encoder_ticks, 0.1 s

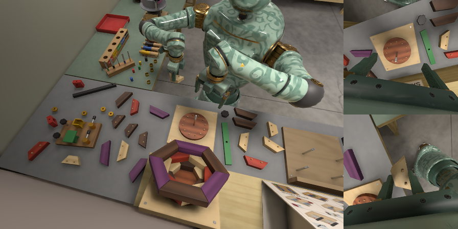R joints 99 34 -72 119 143 -133 19, 436 -117 123, 0 0 -100, -91 -42 0, 36. L joints 126 33 -86 98 156 -128 116, 497 137 236, 1 0 -100, -4 100 0, 110. Torso joints 211. Base. Camera 886 320 790, -35 -36 -87, -71 70 -1
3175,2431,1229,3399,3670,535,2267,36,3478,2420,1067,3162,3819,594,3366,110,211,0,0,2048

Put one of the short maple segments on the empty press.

3175,2430,1229,3398,3670,535,2267,27,3477,2421,1067,3161,3819,594,3366,110,211,10,-13,2079
